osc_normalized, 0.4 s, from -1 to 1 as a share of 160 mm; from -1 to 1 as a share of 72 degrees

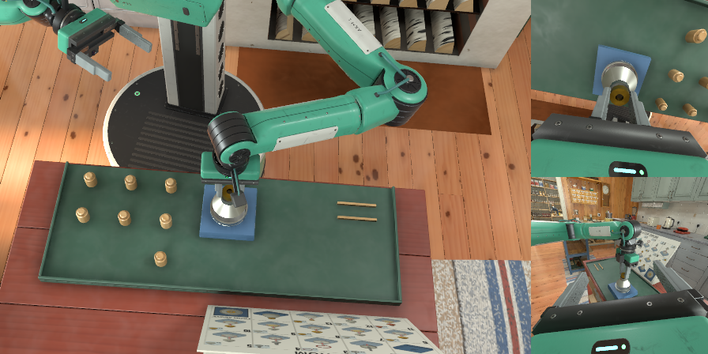R 408 39 317, 35 93 -7, 91 -32 25, 110. L 538 281 129, -1 0 -100, 22 -97 0, 30. Base. Camera 1094 403 1233, -48 -5 -88, -22 97 7

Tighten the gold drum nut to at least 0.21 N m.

[0.000, 0.000, 0.000, 0.000, 0.000, 0.000, -1.00, 0.002, -0.003, -0.001, -0.001, -0.005, -0.652, 0.99, 0.000, 0.000, 0.000]
